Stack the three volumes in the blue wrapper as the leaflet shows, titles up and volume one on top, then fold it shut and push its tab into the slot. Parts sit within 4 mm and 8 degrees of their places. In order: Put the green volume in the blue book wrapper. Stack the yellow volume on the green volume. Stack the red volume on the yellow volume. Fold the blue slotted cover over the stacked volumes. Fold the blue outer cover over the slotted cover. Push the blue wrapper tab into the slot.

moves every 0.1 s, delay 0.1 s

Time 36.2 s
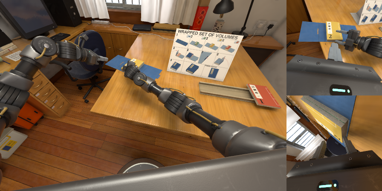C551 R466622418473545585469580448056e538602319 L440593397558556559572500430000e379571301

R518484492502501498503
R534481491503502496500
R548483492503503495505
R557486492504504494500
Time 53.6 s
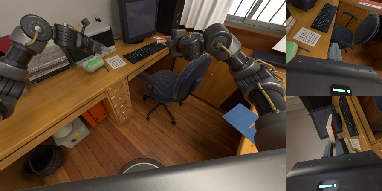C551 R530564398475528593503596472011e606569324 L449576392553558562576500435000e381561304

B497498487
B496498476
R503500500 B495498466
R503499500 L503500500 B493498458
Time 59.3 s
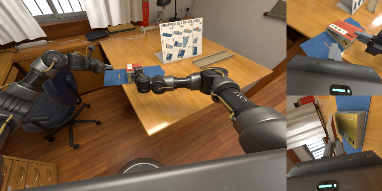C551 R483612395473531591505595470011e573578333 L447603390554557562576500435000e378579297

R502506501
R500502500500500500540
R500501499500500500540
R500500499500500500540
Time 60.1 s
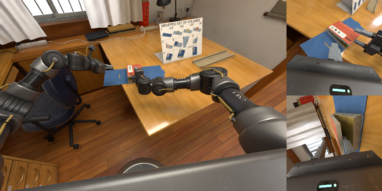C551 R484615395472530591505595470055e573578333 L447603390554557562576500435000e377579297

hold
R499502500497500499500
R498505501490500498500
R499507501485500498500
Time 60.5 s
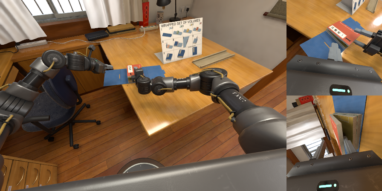C551 R483616395472531591505595469055e573579333 L447603390554557562576500435000e377579297

R501508501483500498500
R502508499484500498500
R501507497485500497500e481523491
R503505490489500498500
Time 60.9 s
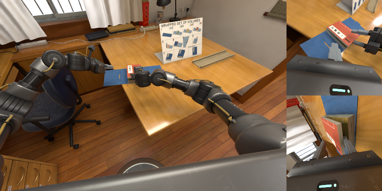C551 R483619395474553581508585448055e571593327 L447603390554557562576500435000e377579297

R503502479494500499500
R504501480
R501500494
R499501508
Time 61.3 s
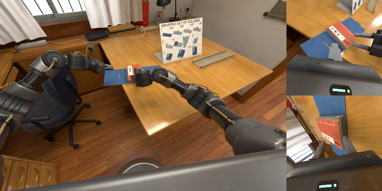C551 R484620389474559576510580441055e567600324 L447603390554557562576500435000e377579297

R498501512
R498500508
hold
hold
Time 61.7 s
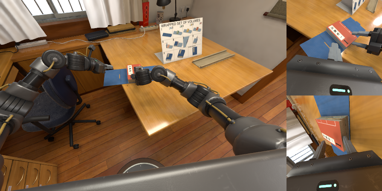C551 R484620393475559577510580441055e567598325 L447603390554557562576500435000e377579297

hold
R501495494501497497500 L496508503498493501510
R501489488503494495494 L492515505497486501513
R498489489504491491500 L489519506496482500500
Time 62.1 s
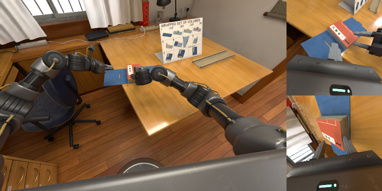C551 R484619391474559576513581442055e567598325 L446604391550559564579499439000e378579297

R494492495505489488490 L488518505497482500519
R490495499505487487500 L487518504497481500500
R490498500506486487496 L486518503498481500526
R490498501506486487500 L486516502499481499500
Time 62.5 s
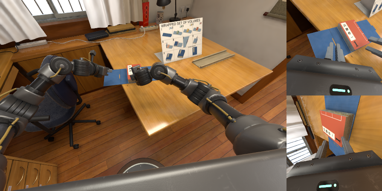C551 R482616389471558576534581452041e567595327 L441612393533562572592497461016e379584297

R490498501506487487496 L487515501500482499509
R489499500505487487500 L486514500501482498500
R489500500505486487496 L485514499501482498506
R490500501506486487500 L485512497502482498500
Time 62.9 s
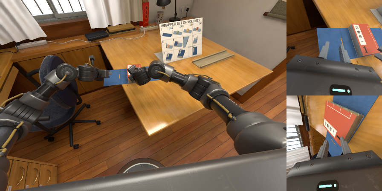C551 R477616389468557575556576467033e566588330 L435618393515561578599495485038e380588295

R491500501506487487496 L485511496502482497507
R490501500506487487500 L484511495503482497500
R489500501506486487495 L484510495503483497500
R490501501505486487500 L489507496503489498500
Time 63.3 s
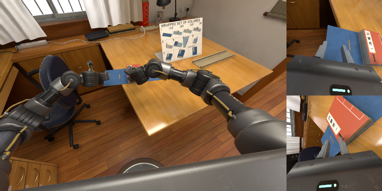C551 R473616390464557574574566485024e565582332 L429622392498558581599491509045e381594292

R491501501505486487496
R491501501506487487500
R490502501506487487496
R490502501506486487500
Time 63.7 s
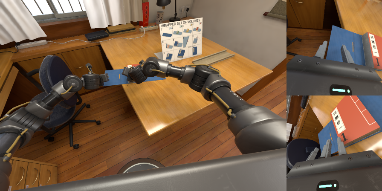C551 R469617390461558571585552504016e563576334 L427624391493557582598489516045e380596291

R490503501505486487496
R491502502506487487500
R491502501506487487497
R491502501506486487500
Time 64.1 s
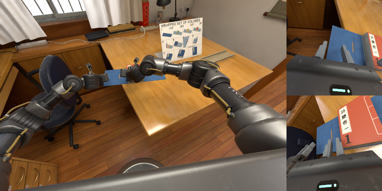C551 R465618391459560569591535524009e559571335 L427624391493557582598489516045e380596291

R491504501505486487500
R492504502505487487500
R492505502506487487491
R493505503506487487500
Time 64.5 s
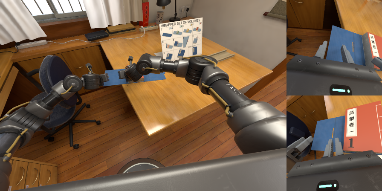C551 R462619392457562565589515543002e555566336 L427624391493557582598489516045e380596290

R495506503505487488500
R497504502504491491500
hold
hold
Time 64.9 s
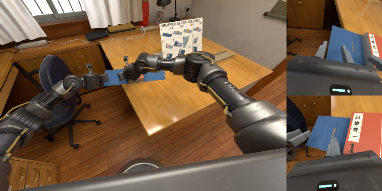C551 R460621393457564563583500556000e552563336 L427624391493557582598489516045e380596290

hold
R501512500
R501524501500499500500 L500501500
R501527501 L501509500500499500500
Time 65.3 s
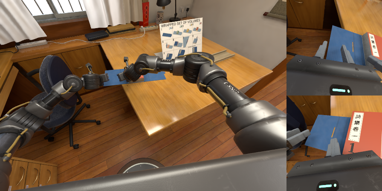C551 R460624393457564563583500556000e552564336 L427624391493557582598489516045e380596291

R500520501e499509498 L502518500500498500500
R500514499e498504499 L502520499
R500510499e499504499 L500516499
R500508500 L500511500
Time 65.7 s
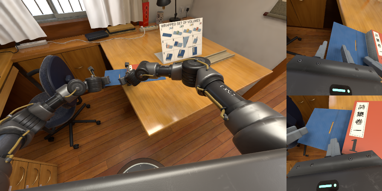C551 R460632393457564563582499557000e551568335 L428630391492557582598489517045e381597290

R500507500 L503508500
R500508499499500500500 L507505501
R501508499 L509502502
L507498503
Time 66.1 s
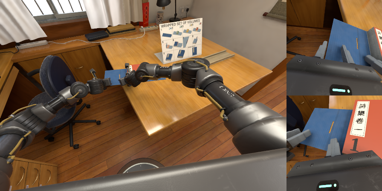C551 R460633394456563564582500557000e551569336 L429633391492557582598489517045e381598290

L504494502
L505486502
L506477502
L510470503
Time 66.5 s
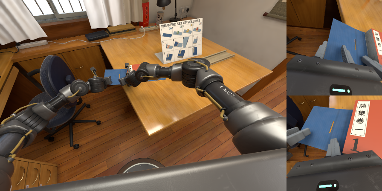C551 R460633394456563564582500557000e551569336 L430629392491557582598490518046e383598292

L514466503
L520466504
L524467505
L529470506e534502518
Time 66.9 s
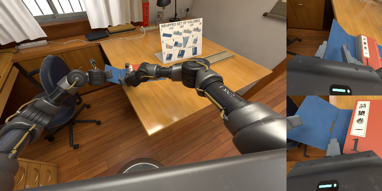C551 R460633394456563564582500557000e551570336 L435616392491557582598490518046e387597296

L526474506e534502516
R501508500 L506480502e519501508
L483484499
L479491497
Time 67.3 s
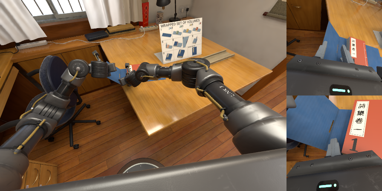C551 R460633394456563564582500557000e550569335 L440606393492557582598490517045e398597301

hold
hold
hold
hold
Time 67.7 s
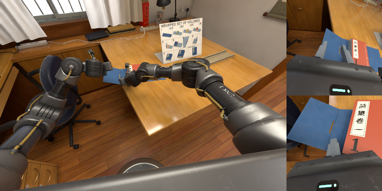C551 R460633394456563564582500557000e551569336 L436604392492557582598489517045e396597301

hold
L499501502
hold
hold
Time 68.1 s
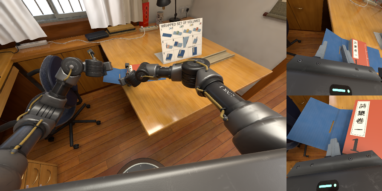C551 R460633394456563564582500557000e551569336 L436604393492557582598489517045e396597301

L499502502
hold
hold
hold
R511501481
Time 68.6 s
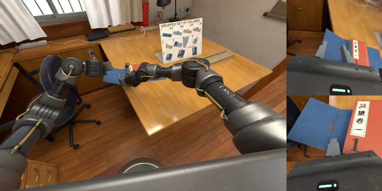C551 R460633394456563564582500557000e551569336 L436604393492557582598489517045e396597301

R522494464499500499510
R535483465500503498508 L501500500
R543474477502506498512 L500499498500501500489
R550474494502508497500 L493502491501507501500
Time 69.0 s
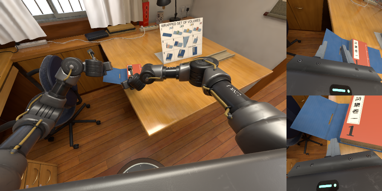C551 R468630383457564564583499556000e560568336 L436604393492557582598489517045e396597300

R554479508502508497518 L486507484502514501478
R554484520502509497500e535485499 L483512481503518501500
R554487525503509497524e533486497 L483515481504519501468
R553492528503509497500e531490496 L484516482504519501500
